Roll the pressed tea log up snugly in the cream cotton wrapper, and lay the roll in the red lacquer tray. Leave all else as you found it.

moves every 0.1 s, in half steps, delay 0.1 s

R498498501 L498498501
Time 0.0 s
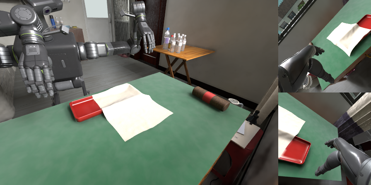C532 R422557349500600500544500410096t515488623i521606624m504606625r487607622l472604602e340519338 L506542437500600500456500590096t515512623i521394624m504394625r487393622l472396602e490553508

B501504503
B503515511
B505529522
B507542531
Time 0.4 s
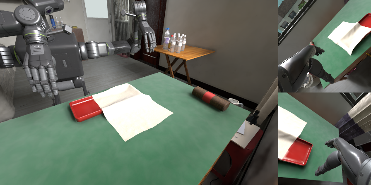C532 R428557351501600500546500411096t515488623i521606624m504606625r487607622l472604602e344519338 L510542441500600500454500589096t515512623i521394624m504394625r487393622l472396602e491553510

L507502505 B508550537
B508552539
R494496500 B507550538
B506542532
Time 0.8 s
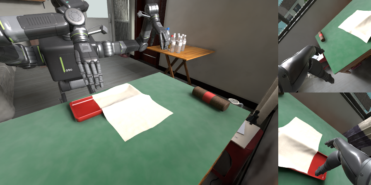C532 R462557366500600500556500417096t515488623i521606624m504606625r487607622l472604602e377519343 L534543466499600500444500583096t515512623i521394624m504394625r487393622l472396602e505553530

B505531524
B503517514
hold
hold
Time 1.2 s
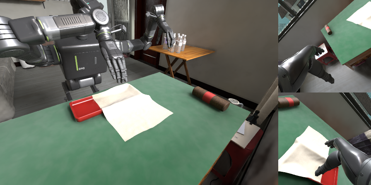C532 R479557376500600500561500420096t515488623i521606624m504606625r487607622l472604602e398519349 L544543480499600500439500579096t515512623i521394624m504394625r487393622l472396602e513553545

hold
hold
hold
hold
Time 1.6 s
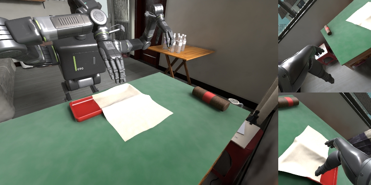C532 R477557376500600500561500420096t515488623i521606624m504606625r487607622l472604602e398519349 L543542479500600500440500580096t515512623i521394624m504394625r487393622l472396602e513553545

hold
hold
E493499
E470496
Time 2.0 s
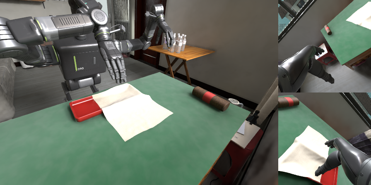C532 R478557376500600500560500420096t515488623i521606624m504606625r487607622l472604602e399519349 L543542479500600500439500580096t515512623i521394624m504394625r487393622l472396602e513553545

E438493
R498498501 L498498501 E410489
E397488
E405488
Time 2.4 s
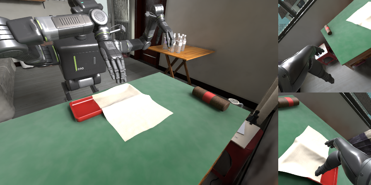C532 R478557376500600500560500420096t515488623i521606624m504606625r487607622l472604602e399519349 L543542479500600500439500580096t515512623i521394624m504394625r487393622l472396602e513553545

E433492
hold
hold
hold
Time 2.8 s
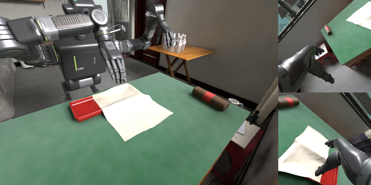C532 R478557376500600500560500420096t515488623i521606624m504606625r487607622l472604602e399519349 L543543479500600500439500580096t515512623i521394624m504394625r487393622l472396602e513553545

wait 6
L497498500
L498500499
L497500497499498502500e503504497
L498500496e505510497
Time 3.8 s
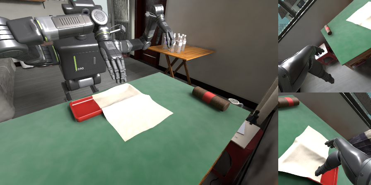C532 R478557376500600500560500420096t515488623i521606624m504606625r487607622l472604602e399519349 L543543479500600500439500580096t515512623i521394624m504394625r487393622l472396602e512553545

L498502496497498500500e504508495
L500502494e503506497
L498504493497500500500e505512497
L498502490496500502500e505508494
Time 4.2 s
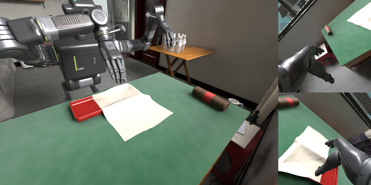C532 R478557376500600500560500420096t515488623i521606624m504606625r487607622l472604602e399519349 L543544478499600499438500579096t515512623i521394624m504394625r487393622l472396602e513555544

L498502490496498502500e505510497
L498504490e507510495
L498504487497498500500e509510492
L498504487497498500500e508512491
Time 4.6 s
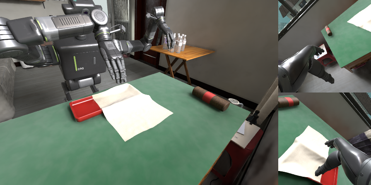C532 R478557376500600500560500420096t515488623i521606624m504606625r487607622l472604602e399519349 L544545476498600496438502578096t515512623i521394624m504394625r487393622l472396602e515557543

Re505506497 L498502485496498502500e509512489
Re503494503 L496502483e508510488
L496500483496498499500e508510488
L495502482496498499500e508510488
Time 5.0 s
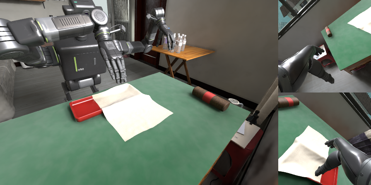C532 R478557376500600500560500420096t515488623i521606624m504606625r487607622l472604602e399520349 L544546472497600494437503577096t515512623i521394624m504394625r487393622l472396602e517559541

L497502479e512510484
L497498476497500500500e512508486
L496496478496498499500e510506485
L494496476496498499500e512504484
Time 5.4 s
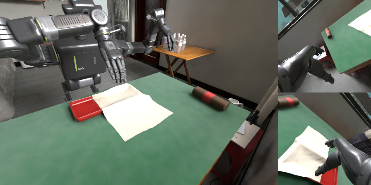C532 R478557376500600500560500420096t515488623i521606624m504606625r487607622l472604602e399519349 L543547468497600491436505577096t515512623i521394624m504394625r487393622l472396602e519561538

L493494478497498497500e513502482
L491496476497498497500e512502484
L494494476495498496500e510500485
L494492476e512500484
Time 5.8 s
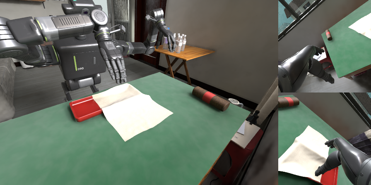C532 R478557376500600500560500420096t515488623i521606624m504606625r487607622l472604602e399519349 L543547463499599489435507576096t515512623i521394624m504394625r487393622l472396602e522561535

L494496476497498497500e512502484
L497496473497496497500e512500484
L498502472496498499500e509504487
L501504469493498502500e510508482
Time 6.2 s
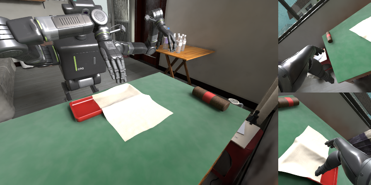C532 R478557376500600500560500420096t515488623i521606624m504606625r487607622l472604602e399519349 L543546458501599487434510574096t515512623i521394624m504394625r487393622l472396602e524561531

L502508464493498505500e511512481
L502510462493498505500e513512476
L502512459495500503500e514512472
L498512456496502505500e515512471
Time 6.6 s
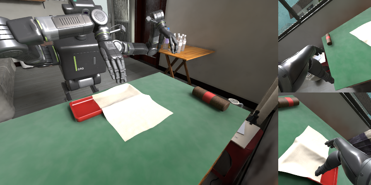C532 R478557376500600500560500420096t515488623i521606624m504606625r487607622l472604602e399519349 L544548450499598483432512573096t515512623i521394624m504394625r487393622l472396602e526562528

L498512453496502505500e515508471
L495510451495502503500e514506472
L494508449496502502500e515504468
L490504451497504500500
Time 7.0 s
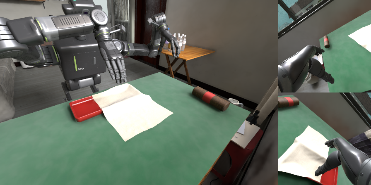C532 R478557376500600500560500420096t515488623i521606624m504606625r487607622l472604602e399519349 L544551440496598480433512573096t515512623i521394624m504394625r487393622l472396602e530563522

L490502451e515496468
L488502453498504499500e514494469
L488500453e512488474
L486500456498504496500e510484477
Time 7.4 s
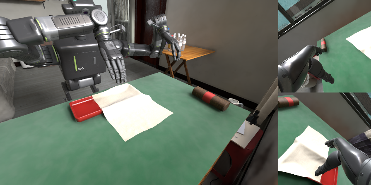C532 R478557376500600500560500420096t515488623i521606624m504606625r487607622l472604602e399519349 L542552430495598479435513575096t515512623i521394624m504394625r487393622l472396602e533562515

L484498457500502494500e510482477
L485498460500502494500e510484474
L486496464501502496500e508480478
L488498465502502494500e507478480
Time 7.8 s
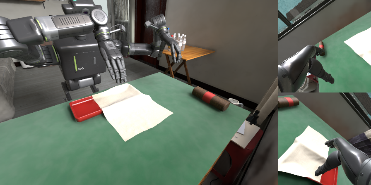C532 R478557376500600500560500420096t515488623i521606624m504606625r487607622l472604602e399519349 L540552421498598479437515576096t515512623i521394624m504394625r487393622l472396602e535559510

L488494468501502493500e506476481
L487496473501502493500e505478483
L490496475501502493500e503476484
L491494476501500493500e503478487
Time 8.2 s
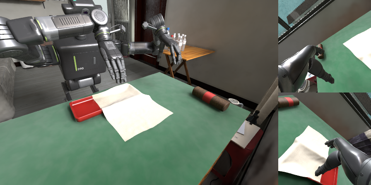C532 R478557376500600500560500420096t515488623i521606624m504606625r487607622l472604602e399519349 L538552414502598480439516577096t515512623i521394624m504394625r487393622l472396602e537554506

L493494481501500493500e502480489
L493496483501500493500e501478487
L493496486501500493500e501482490
L495496488502500494500e501482490
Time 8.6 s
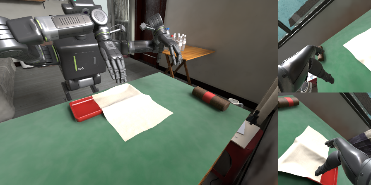C532 R478557376500600500560500420096t515488623i521606624m504606625r487607622l472604602e399519349 L538552410507598482440519578096t515512623i521394624m504394625r487393622l472396602e537549503

L496494489501500496500e499482492
L497494492501500496500e500484494
L497496495501498496500e500486494
L497496495501498496500e501492493
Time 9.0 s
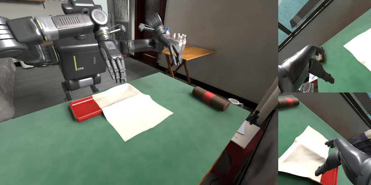C532 R478557376500600500560500420096t515488623i521606624m504606625r487607622l472604602e399519349 L538551407510598483440520578096t515512623i521394624m504394625r487393622l472396602e537546502

L497494495e501496496
L497496497500500497500e500496497
Le500498500
hold
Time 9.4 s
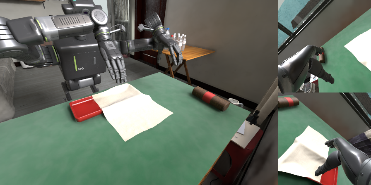C532 R478557376500600500560500420096t515488623i521606624m504606625r487607622l472604602e399519349 L538551406512598484440521577096t515512623i521394624m504394625r487393622l472396602e537544501

hold
hold
hold
hold
hold
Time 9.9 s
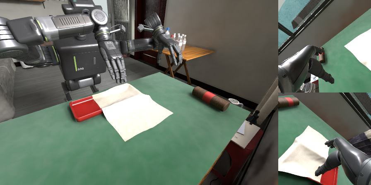C532 R478557376500600500560500420096t515488623i521606624m504606625r487607622l472604602e399519349 L538551406513598484440521577096t515512623i521394624m504394625r487393622l472396602e537544501

L494496500
hold
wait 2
R499502489 L495500488t500495501i500505501m500505500r500505500l500503502
R501506474 L494506473t500490501i500510501m500511500r500511500l500508504
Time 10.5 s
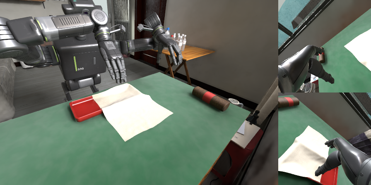C532 R478557376500600500561500420096t515488623i521606624m504606625r487607622l472604602e399519349 L537551406513598484440521577096t515512623i521395624m504394625r487393622l472396602e537544501

R504514450501500498500 L492518448500500503500t500488501i500513501m500512500r500512500l500509504
R505520430501498496500 L491524428500500506500t500487500i500512500m500512500r500512500l501508504
R508526414502498494500 L489530413t500488500i500511500m500512500r500512500l501506503
R509528407502500494500 L488532407502500504500t500488500i500511500m500512500r500512500l500510502
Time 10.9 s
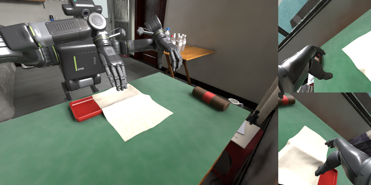C532 R480561364501600501561500421096t515488623i521606624m504606625r487607622l472604602e395523346 L536555394510598484440519577071t515496624i521411626m504409625r488409622l472406607e538544492

R509528407502500494500 L488532404500500506500t500487500i500511500m500512500r500512500l500510501e496502417
R510526410501498496500 L489532406t500489500i500511500m500512500r500512500l500511500e492502418
R507528416500498494500 L488530407499500504500t500491500i500512500m500512500r500512500l500512500
R506534426501500496500 L488534407t500491500i500513500m500512500r500512500l500513500
